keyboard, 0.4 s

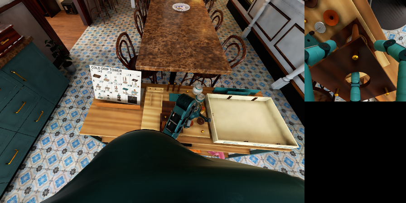R 204 638 269, -2 100 2, -94 -1 -35, 77, tips 0 -47 152, 40 23 152, -41 24 153. Base. Head -11 59. Camera 869, 0 85 52, 100 0 0

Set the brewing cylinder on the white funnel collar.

> d27 r32 w33 i1 q2 l1 x23 thumb 0 7 -1 index -10 -6 -2 middle 9 -5 -2
